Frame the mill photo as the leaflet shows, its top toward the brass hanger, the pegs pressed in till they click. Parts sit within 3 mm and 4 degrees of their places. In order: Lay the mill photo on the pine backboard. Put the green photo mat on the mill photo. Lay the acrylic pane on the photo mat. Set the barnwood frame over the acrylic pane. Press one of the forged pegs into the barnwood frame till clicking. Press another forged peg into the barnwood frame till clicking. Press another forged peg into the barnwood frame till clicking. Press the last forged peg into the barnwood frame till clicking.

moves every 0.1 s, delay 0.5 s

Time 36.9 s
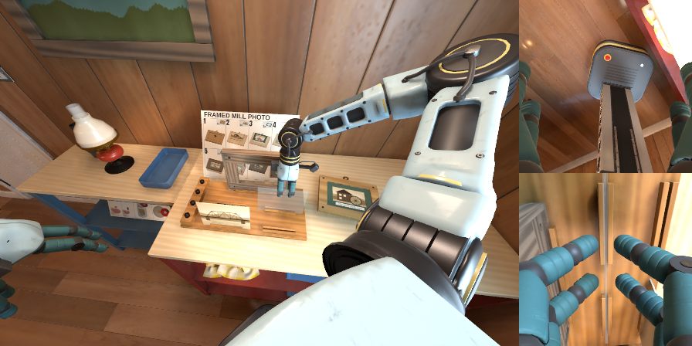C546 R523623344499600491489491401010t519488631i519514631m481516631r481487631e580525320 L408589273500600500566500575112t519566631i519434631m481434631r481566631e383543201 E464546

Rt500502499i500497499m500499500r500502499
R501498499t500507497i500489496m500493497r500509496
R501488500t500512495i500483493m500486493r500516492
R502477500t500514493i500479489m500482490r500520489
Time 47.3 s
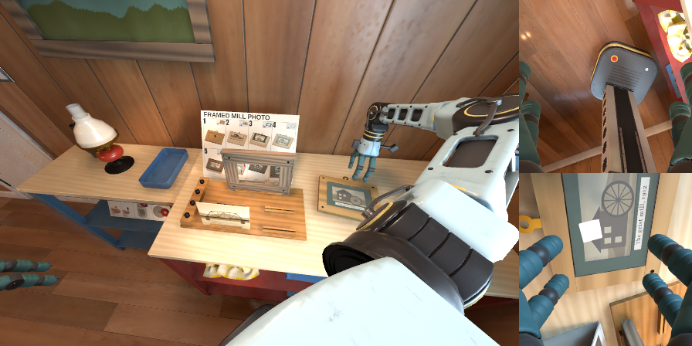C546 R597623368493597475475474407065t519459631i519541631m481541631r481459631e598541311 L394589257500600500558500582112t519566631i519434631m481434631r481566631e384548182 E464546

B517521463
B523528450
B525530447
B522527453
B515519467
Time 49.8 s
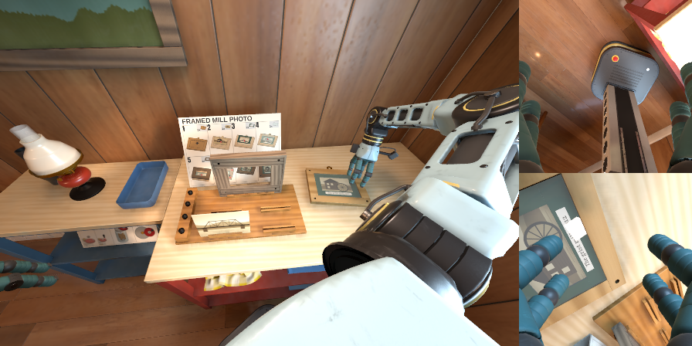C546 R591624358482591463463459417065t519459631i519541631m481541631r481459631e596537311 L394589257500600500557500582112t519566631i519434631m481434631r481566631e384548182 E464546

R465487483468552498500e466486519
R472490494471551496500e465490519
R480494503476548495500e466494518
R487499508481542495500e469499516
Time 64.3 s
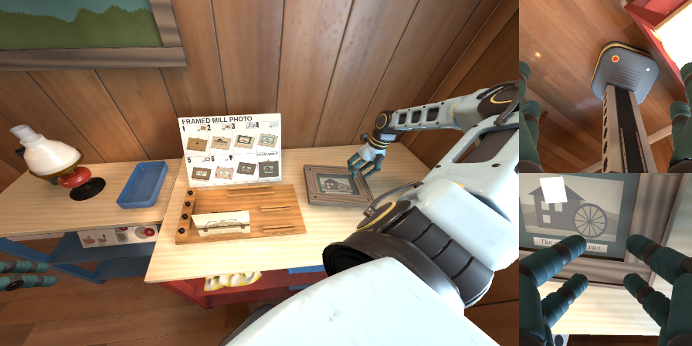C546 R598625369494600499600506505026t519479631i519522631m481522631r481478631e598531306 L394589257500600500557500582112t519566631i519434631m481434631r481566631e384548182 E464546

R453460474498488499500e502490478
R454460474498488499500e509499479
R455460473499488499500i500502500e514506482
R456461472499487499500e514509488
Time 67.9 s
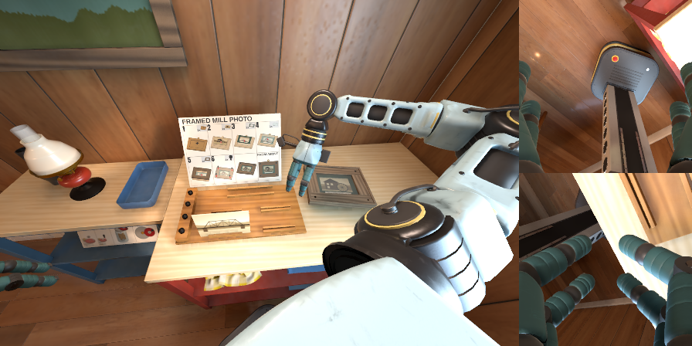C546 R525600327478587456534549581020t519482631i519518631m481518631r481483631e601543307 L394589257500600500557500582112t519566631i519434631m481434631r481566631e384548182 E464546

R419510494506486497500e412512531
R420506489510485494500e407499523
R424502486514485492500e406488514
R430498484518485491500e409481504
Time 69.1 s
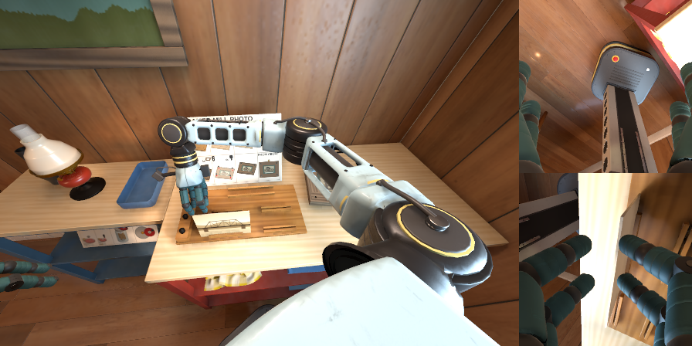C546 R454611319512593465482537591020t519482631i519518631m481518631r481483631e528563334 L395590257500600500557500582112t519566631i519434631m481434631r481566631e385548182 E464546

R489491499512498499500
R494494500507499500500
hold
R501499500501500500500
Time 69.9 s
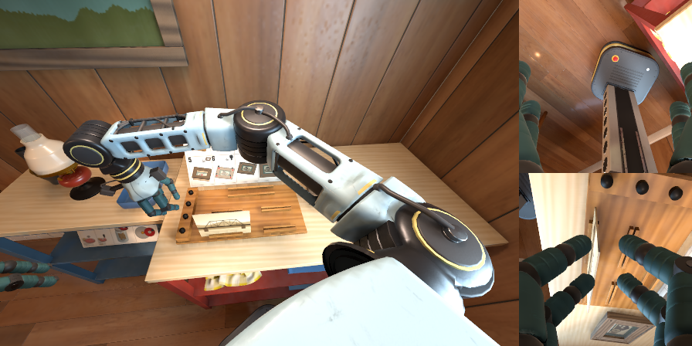C546 R438604318523597506474501596020t519482631i519518631m481518631r481483631e502548320 L395589257500600500557500582112t519566631i519434631m481434631r481566631e385547182 E464546

hold
R503499500
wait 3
R502513499
R502527499
R502544499
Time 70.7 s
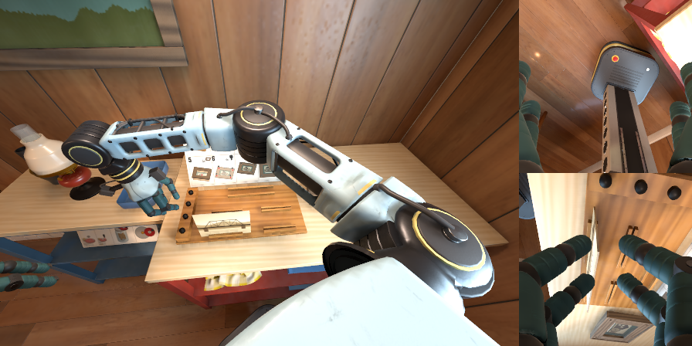C546 R438604318523597506474500596020t519482631i519518631m481518631r481483631e502548320 L395589257500600500557500582112t519566631i519434631m481434631r481566631e385547182 E464546

R501554499e496523497
R501556499e495525495
R502550499
R502539499
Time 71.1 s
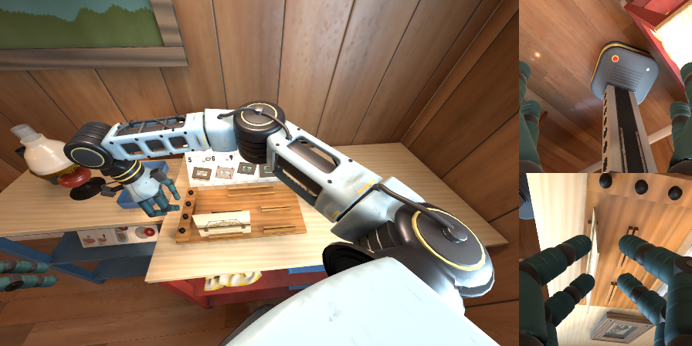C546 R438606318523597506474500597020t519482631i519518631m481518631r481483631e502548320 L395589257500600500557500582112t519566631i519434631m481434631r481566631e385547182 E464546

R502529499501500501500
R502516499
R502507500
hold
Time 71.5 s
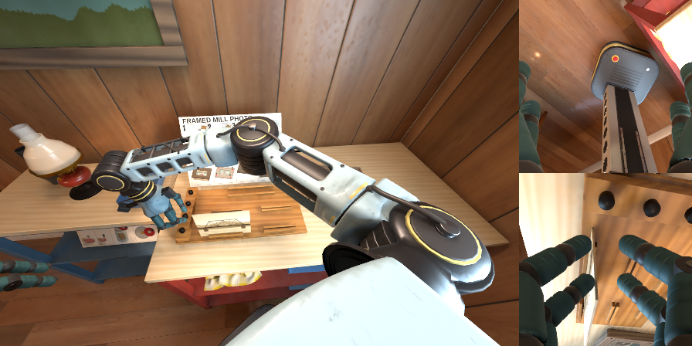C546 R438624318524597506474500597020t519482631i519518631m481518631r481483631e501556319 L395589257500600500557500582112t519566631i519434631m481434631r481566631e385547182 E464546

hold
hold
R502506501m500499500r500501500
R502512501t500505499i500493498m500492498r500507498
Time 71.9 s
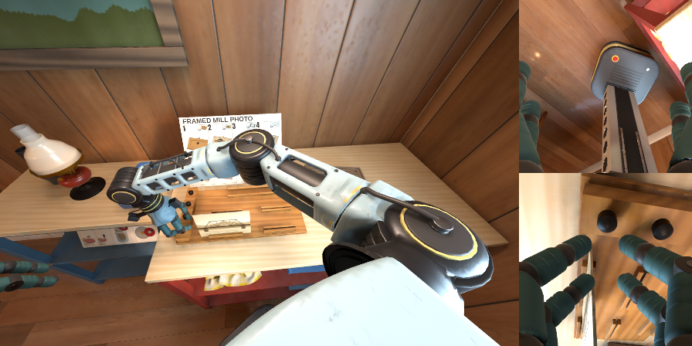C546 R438633318524597507474500597020t519482631i519518631m481518631r481483631e500562318 L395590257500600500557500582112t519566631i519434631m481434631r481566631e385547182 E464546

R502516501499500500500t500501500i500499500m500499500r500501500
R502515501t500506498i500491497m500491497r500509497
R502513500t500499501i500501501m500502501r500498501
R502511499t500499501
R502507500i500504502
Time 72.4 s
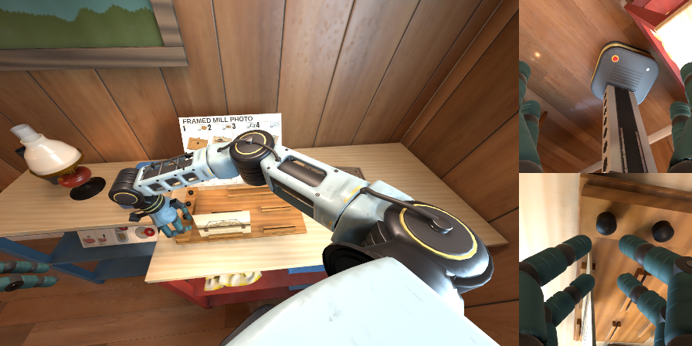C546 R438635318523597507474500597020t519482631i519518631m481517631r481483631e500562318 L395590257500600500557500582112t519566631i519434631m481434631r481566631e385547182 E464546

Rt500499500i500504502
Ri500505502
Ri500502501
R501502499
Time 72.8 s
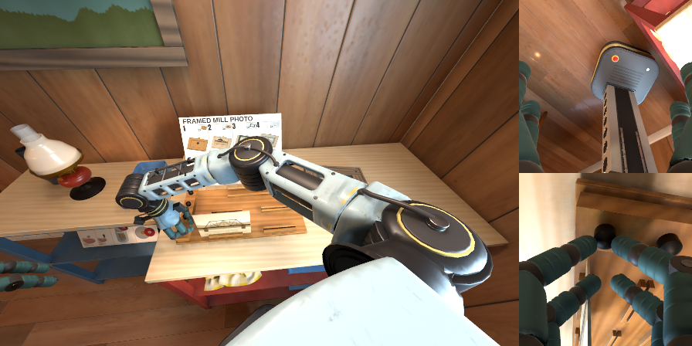C546 R438640318523597506474500597011t519485631i519513629m481513630r481487630e499566317 L395590257500600500557500582112t519566631i519434631m481434631r481566631e385547182 E464546

hold
hold
Rt500499500m500494500r500505500
Ri500501500
Rm500494500r500505500
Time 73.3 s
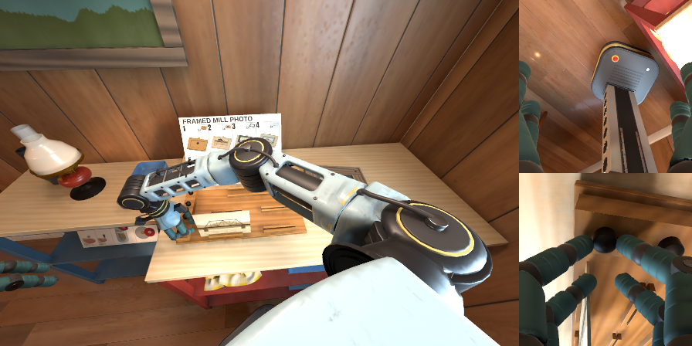C546 R438641318523597506474500597016t518483631i519516631m481516631r481484631e499566317 L395590257500600500557500582112t519566631i519434631m481434631r481566631e385547183 E464546

Rm500494500r500505500
Rm500494500r500505500
Rm500495500r500505500
Rm500498499r500501499
Rt500504499i500493498m500492496r500508496
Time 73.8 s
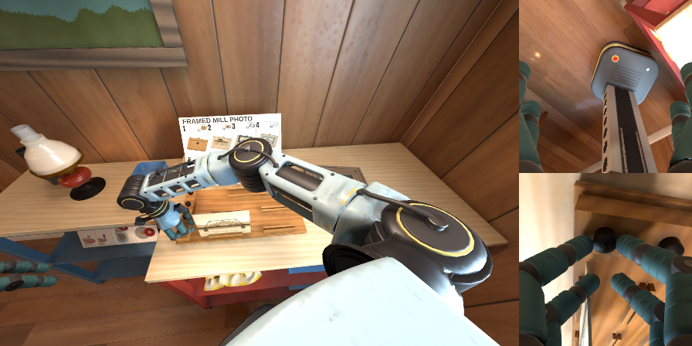C546 R438641318523597506474500597017t518483631i519516630m481511631r481488631e499566317 L395590257500600500557500582112t519566631i519434631m481434631r481566631e385547182 E464546

Rt500509497i500486495m500485492r500515492
Rt500512495i500482492m500482489r500518490
R502498500i500484493
R502492500i500484493
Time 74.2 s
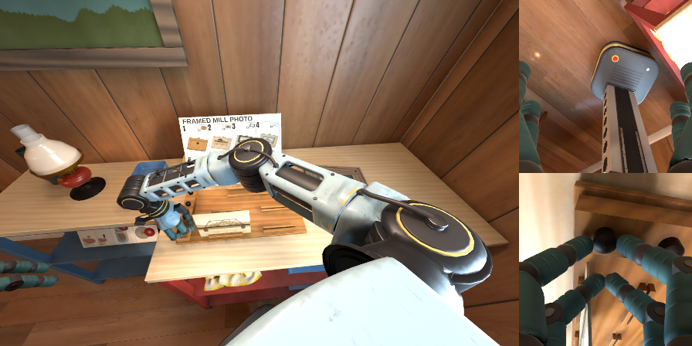C546 R438641318523597506474500597017t518483630i519516630m481506632r481492632e499566317 L395590257500600500557500582112t519566631i519434631m481434631r481566631e385547182 E464546

R502481500
R502468500t500507498i500489496m500488494r500512494
R505458506500497500500t500503499i500494498m500493497r500507497e506476509
R511451516500492500500
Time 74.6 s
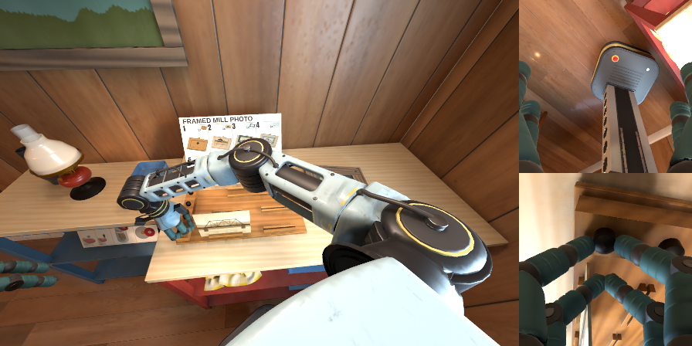C546 R438641318523597506474500597013t518485630i519514630m481504630r481494630e499567317 L395590257500600500557500582112t519566631i519434631m481434631r481566631e385547182 E464546

R521452526500487500500t500505498i500492497m500491495r500509496
R535459535500482500500t500507498i500490496m500488494r500511495
R546469539500479499500t500508497i500488495m500487493r500513493
R554478541500477499500t500509497i500486494m500485492r500515492e553481527
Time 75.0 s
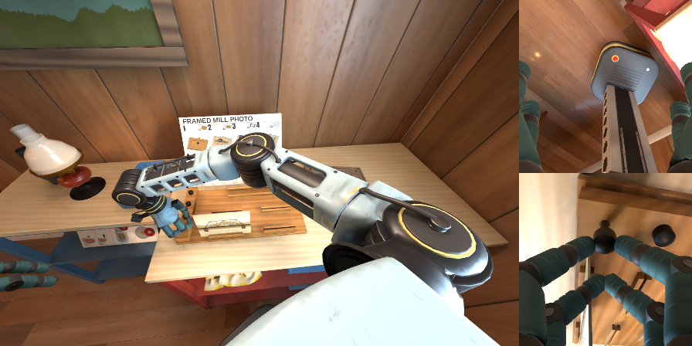C546 R438634318523597506474500596013t518485630i519514630m481505630r481494630e500564318 L395590257500600500557500582112t519566631i519434631m481434631r481566631e385547182 E464546

R558484540500477499500t500510496i500484493m500483491r500517491
R560489539500477499500t500511496i500483493m500482490
R561492538500477499500
R561495538500477499500
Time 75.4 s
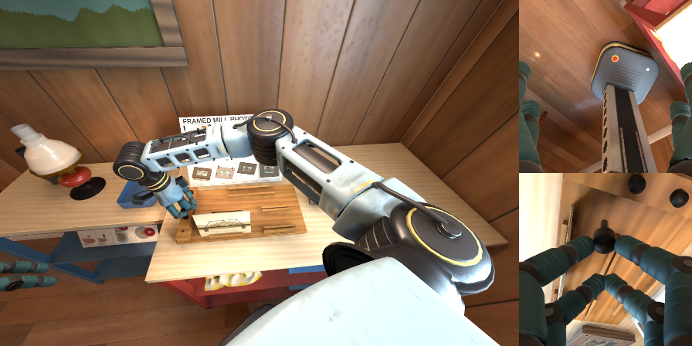C546 R446619328521597510458500591014t518485630i519515630m481505630r481493630e508554325 L395589257500600500557500582112t519566631i519434631m481434631r481566631e385547182 E464546

R562498537500476499500e565496504
R563500537500476499500
R562501537500477499500
R562504536500477499500
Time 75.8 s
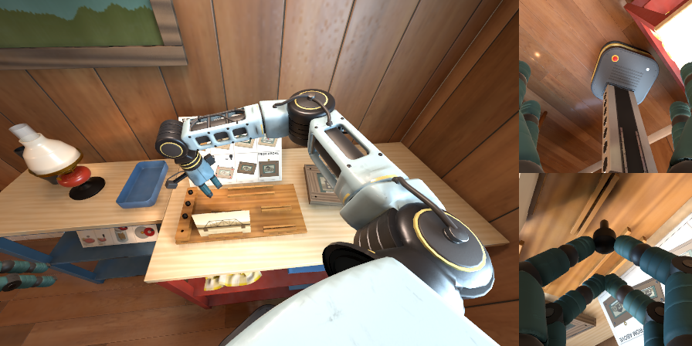C546 R465613341518597516435500576013t518485630i519514630m481505630r481494630e528548334 L395589257500600500557500582112t519566631i519434631m481434631r481566631e385547182 E464546

R562505536500477499500
R561507535500477500500
R561509535501477500500
R561511535501477499500
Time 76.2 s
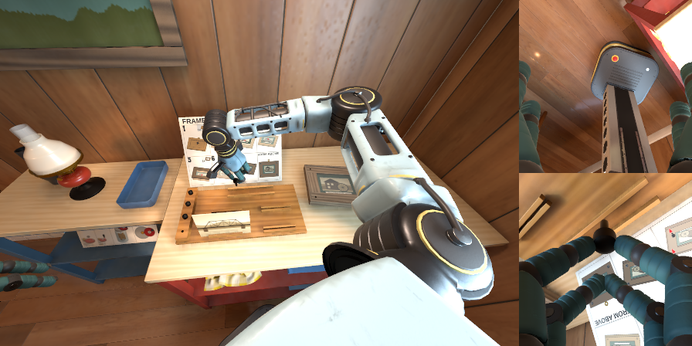C546 R485613355513597520416500555013t518485630i519514630m481505630r481494630e551548336 L395589257500600500557500582112t519566631i519434631m481434631r481566631e385547182 E464546

R561513535501477499500
R561514535501477499500
R560515534501477499500
R560517534500477499500
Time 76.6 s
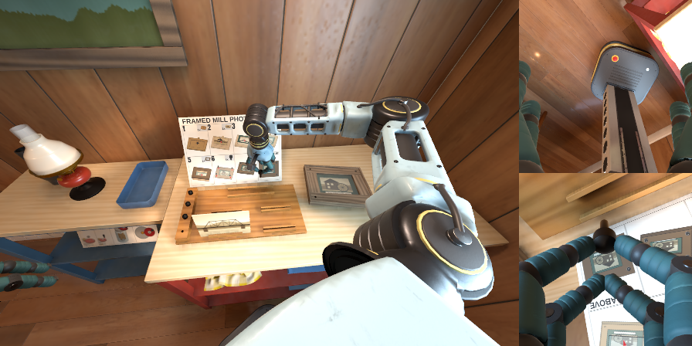C546 R506615367507597522405500530013t518485630i519514630m481505630r481494630e572550332 L394589257500600500557500582112t519566631i519434631m481434631r481566631e384547182 E464546

R559518533500477499500
R558519533501477500500
R554519531501479500500
R549519528501481500500
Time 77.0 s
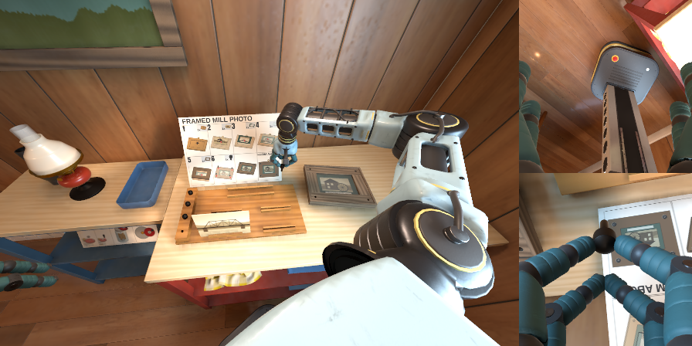C546 R526620380500597524400499503013t518485630i519514630m481505630r481494630e586554324 L394589257500600500557500582112t519566631i519434631m481434631r481566631e384547182 E464546

R540519522501484499500
R527519515501489499500
R515515508501494499500
hold
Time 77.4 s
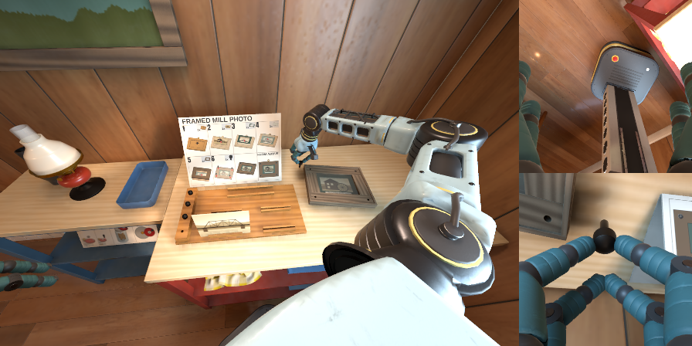C546 R546626392494597523403499475013t518485630i519514630m481505630r481494630e593556318 L394589257500600500557500582112t519566631i519434631m481434631r481566631e384547182 E464546

R502502500t501508497i500486494m500485492r500514493
Rt501504499i500492497m500491496r500509496
Rt500503500i500494498m500493497r500507497
hold
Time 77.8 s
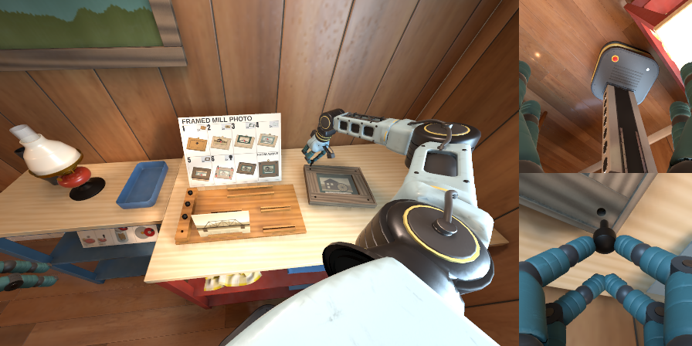C546 R559633400490597522409500459013t518485630i519514630m481505630r481494630e592557319 L394589257500600500557500582112t519566631i519434631m481434631r481566631e384547182 E464546

hold
Rt500505498i500493498m500492496
R498499498
R497499498500499500500
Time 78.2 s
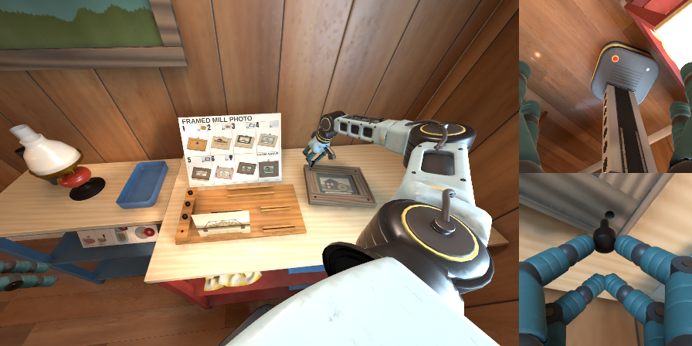C546 R560635400490597522409500458014t519484630i519514630m481505630r481494630e591557320 L394589257500600500557500582112t519566631i519434631m481434631r481566631e384547182 E464546

hold
hold
hold
R500502498500500501500
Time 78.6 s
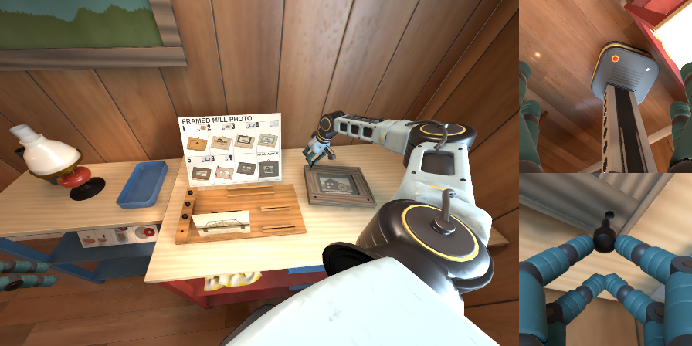C546 R560635400490597522409500458014t518484631i519515630m481505631r481493630e591557320 L394589257500600500557500582112t519566631i519434631m481434631r481566631e384547182 E464546

R500505497
R500507497
R499508498
R499508499
R500507499
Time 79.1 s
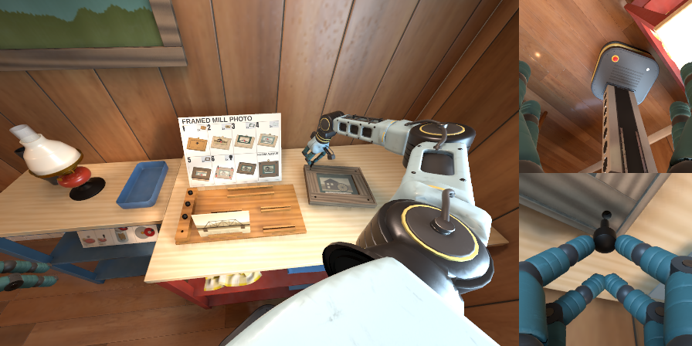C546 R559635400490597522410500457014t518484630i519515630m481505631r481493630e591557320 L394589257500600500557500582112t519566631i519434631m481434631r481566631e384547182 E464546

R500505498
hold
hold
Rt500505499i500490497m500490496r500510496
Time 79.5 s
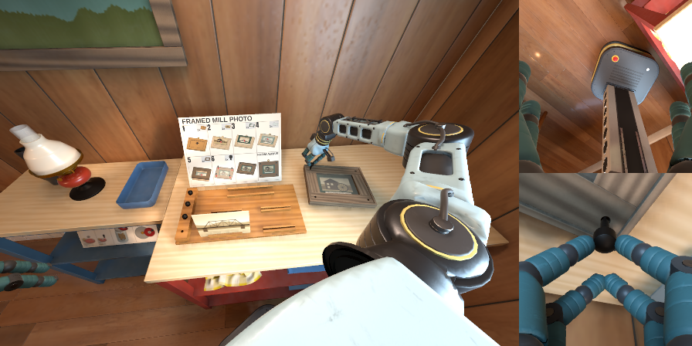C546 R559637400489597522410499457014t518484630i519515630m481505631r481493630e591558320 L394589257500600500557500582112t519566631i519434631m481434631r481566631e384547182 E464546

Rt500507498i500488495m500488494r500512495
Rt500508497i500486494m500486493r500514493
Rt500517493i500475487m500475484r500525485
Rt500527485i500461473m500462468r500538469
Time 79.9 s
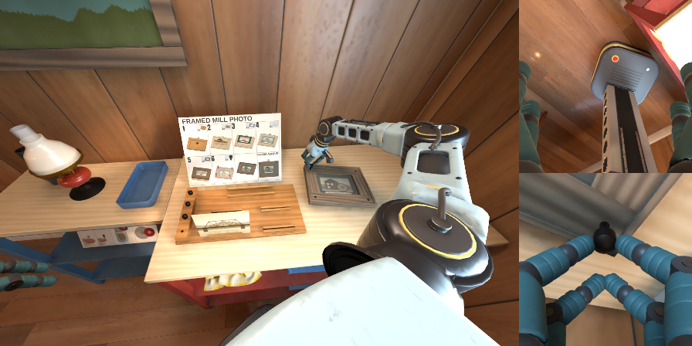C546 R559639400489597522410499457014t518485630i519515630m481505631r481493630e590558320 L394589257500600500557500582112t519566631i519434631m481434631r481566631e384547182 E464546

R500502499t500533479i500455462m500457456r500543458
R500505499i500455461m500457456r500543457
R500509499t500529483i500458466m500459462r500540463
R501512500t500531480i500455461m500457456r500542457
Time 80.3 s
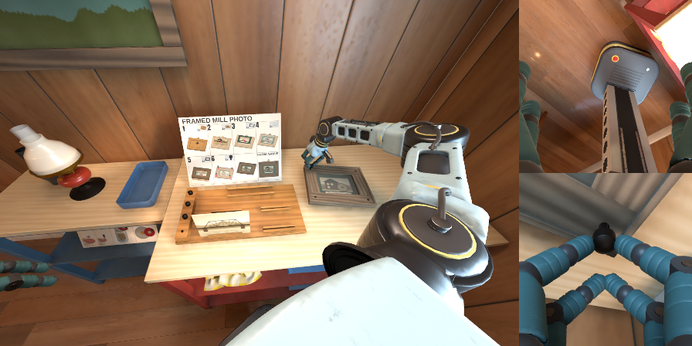C546 R559639400489597522410499457013t518485630i519514630m481505631r481494630e590558321 L394589257500600500557500582112t519566631i519434631m481434631r481566631e384547182 E464546

R501515500
R500514501
R500515500
R500518501
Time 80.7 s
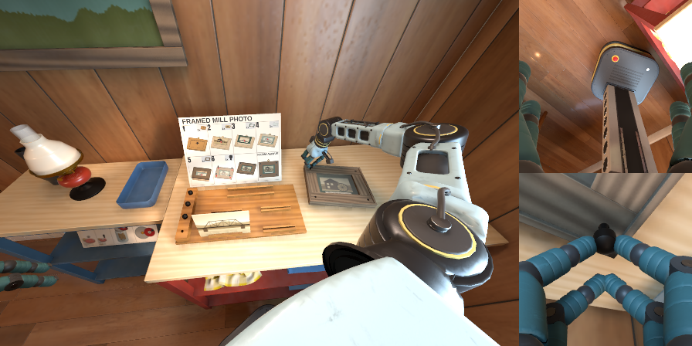C546 R559640400489597522410499457011t518486629i519514630m481504630r481495630e590558321 L394589257500600500557500582112t519566631i519434631m481434631r481566631e384547182 E464546

R501519501
hold
Rt501532480i500456463
hold
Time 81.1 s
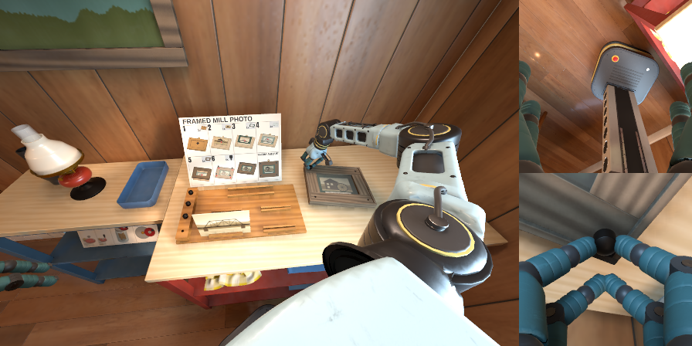C546 R559642401489597522410500457011t518487629i519514630m481504630r481495630e589559323 L394590257500600500557500582112t519566631i519434631m481434631r481566631e384548183 E464546

hold
R501507501t500518492i500474486m500473482r500526483
R501500501t499500500i500499500m500500501r500500501
R500491501t500498500i500502500m500502500r500498500
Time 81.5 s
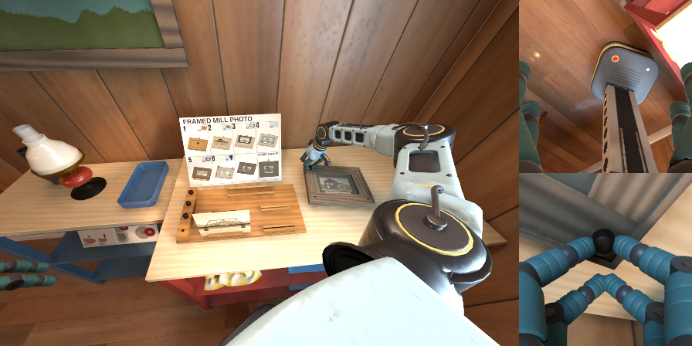C546 R559644401489597521410499457011t518486629i519513629m481504630r481495630e588560324 L394590258500600500557500582112t519566631i519434631m481434631r481566631e385548184 E464546

R498480500t500498500i500502500m500502499r500498499
R491467496502496501500
R481459490501491500500m500505499r500495499
R468460484501485500500t500501501i500501501m500510500r500491500
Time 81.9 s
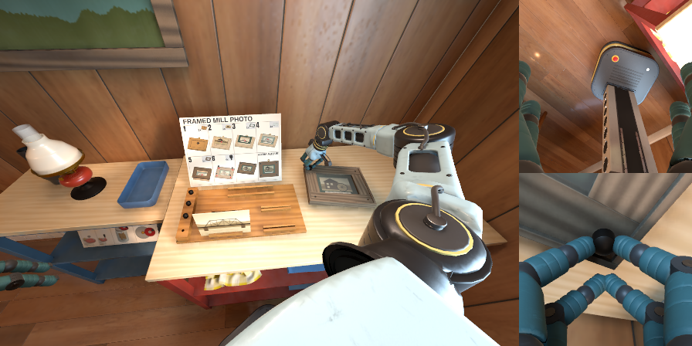C546 R559644401489597521410499457012t518485629i519513629m481505630r481495630e588560324 L394590258500600500557500582112t519566631i519434631m481434631r481566631e384547184 E464546

R458465481500480500500i500502502r500491501
R451470478500477500500t501500501m500507501
R449473477499476500500t501499501
R448474476500476500500i500501500
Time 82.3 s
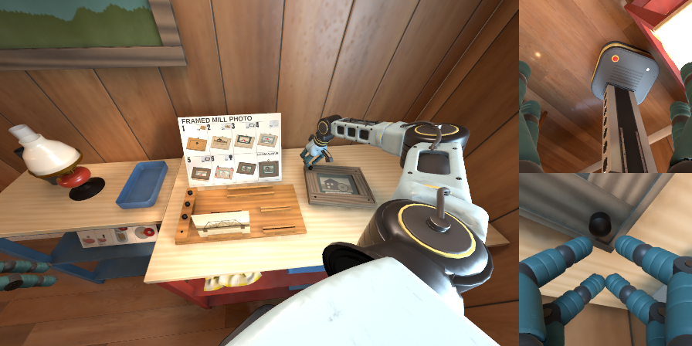C547 R557637399488597521411499455016t518483629i519515629m481507630r481492630e590558320 L394589257500600500557500582112t519566631i519434631m481434631r481566631e384547182 E464546

R448475474500476501500
R448476473500476501500
R447478473499475501500e484493513 Le500501501
R447480473499475500500
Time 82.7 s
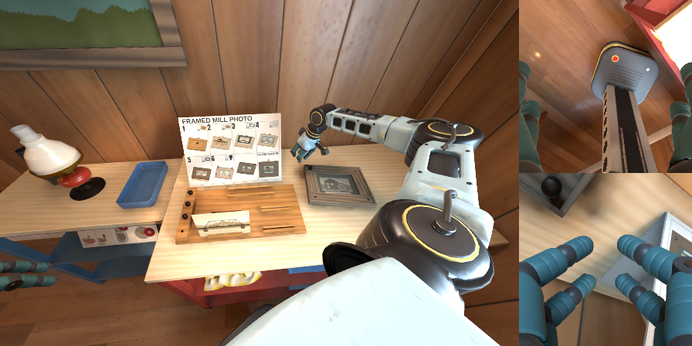C546 R543625393484597519423500436018t518483630i519517631m481517631r481483631e592556319 L394589257500600500557500582112t519566631i519434631m481434631r481566631e384547182 E464546

R447481472500476500500
R447483470500476500500
R446484469500476501500
R446487467500476501500
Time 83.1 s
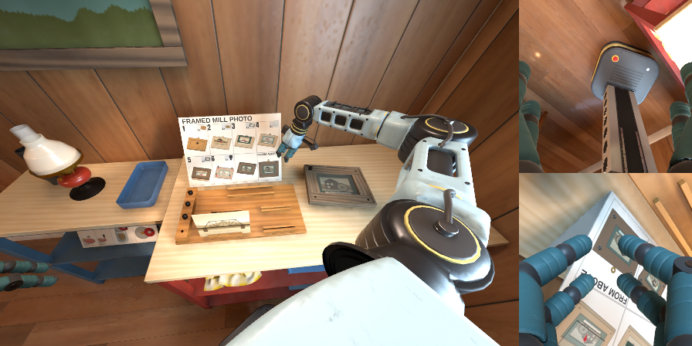C546 R525616385479597514445500417019t519482631i519518631m481518631r481483631e590556321 L394589257500600500557500582112t519566631i519434631m481434631r481566631e384547182 E464546

R446490466500476500500e467493516
R446494465500476500500
R446497465500476500500
R447501465500476501500
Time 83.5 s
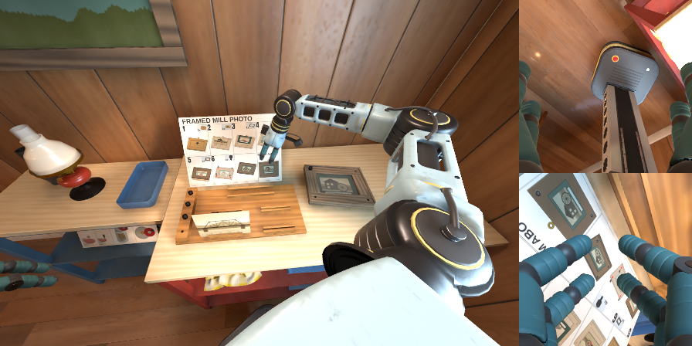C546 R506610375477597507471500404019t519482631i519518631m481518631r481483631e583553326 L394589257500600500557500582112t519566631i519434631m481434631r481566631e384548182 E464546

R447505465499476501500
R448509466499476501500
R449512466500476501500e450503508
R449516467500476501500e451503504
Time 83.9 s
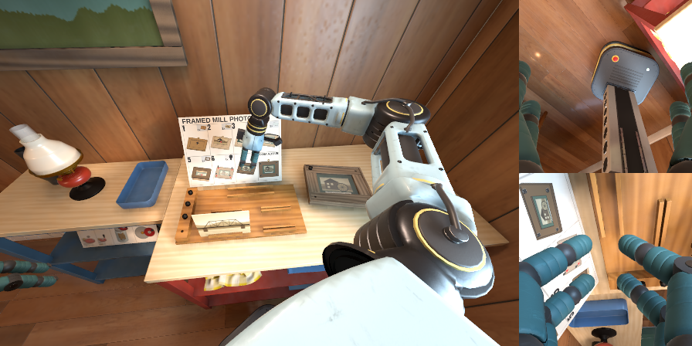C546 R487607363476597500500500400019t519482631i519518631m481518631r481483631e572551331 L394589257500600500557500582112t519566631i519434631m481434631r481566631e384548182 E464546

R450519467500476501500 Le500499501
R451522468500476501500
R451524469500476500500
R452527469501476501500
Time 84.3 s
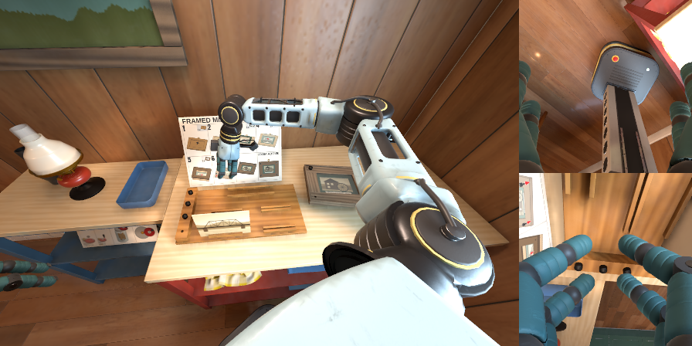C546 R469609352477597493529500404019t519482631i519518631m481518631r481483631e558552336 L395589257500600500557500582112t519566631i519434631m481434631r481566631e384548182 E464546

R454529470501477501500
R458530472501479501500
R463529476500482501500
R473526483500487501500
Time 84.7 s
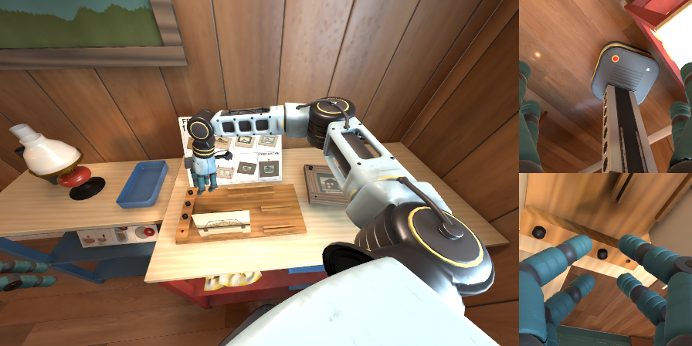C546 R452616340480597486555499417019t519482631i519518631m481518631r481483631e540553337 L395589257500600500557500582112t519566631i519434631m481434631r481566631e385547182 E464546

R484522490501491501500
R494515496
R499507498
hold
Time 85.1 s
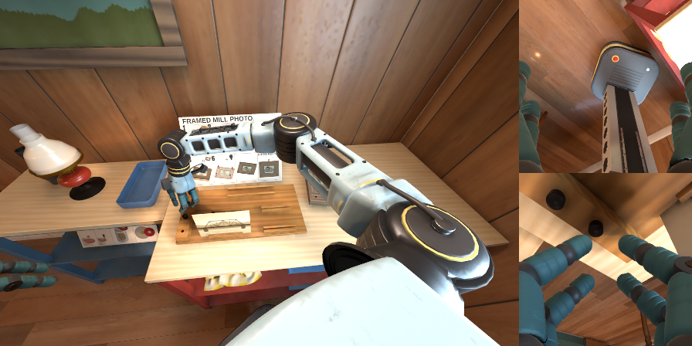C546 R436626330485597481576499435019t519482631i519518631m481518631r481482631e522559332 L395589257500600500557500582112t519566631i519434631m481434631r481566631e385547182 E464546

hold
hold
hold
hold
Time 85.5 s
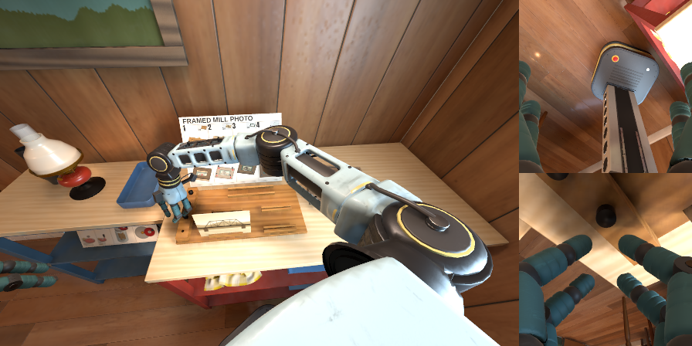C546 R430633327487597480582500443019t519482631i519518631m481518631r481482631e512565327 L395589257500600500557500582112t519566631i519434631m481434631r481566631e385547182 E464546

R503500501
R504500501
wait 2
R502499500
hold
